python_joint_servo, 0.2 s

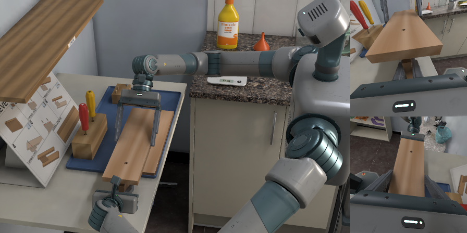R joints 65 33 -58 100 -84 72 -35, 614 -17 129, -2 70 -71, 100 4 1, 110. L joints 49 46 -60 93 -58 52 -71, 610 103 31, 4 -91 -41, -100 -4 0, 18. Torso joints 741. Base. Camera 201 1258 1136, 18 -81 -56, -98 -21 0
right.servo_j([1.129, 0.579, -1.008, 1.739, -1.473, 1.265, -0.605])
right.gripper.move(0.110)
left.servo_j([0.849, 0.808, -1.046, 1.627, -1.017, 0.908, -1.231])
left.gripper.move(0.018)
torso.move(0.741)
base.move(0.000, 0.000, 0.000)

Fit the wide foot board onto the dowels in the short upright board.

right.servo_j([1.125, 0.577, -1.009, 1.740, -1.474, 1.260, -0.606])
right.gripper.move(0.100)
left.servo_j([0.844, 0.807, -1.047, 1.624, -1.016, 0.908, -1.236])
left.gripper.move(0.000)
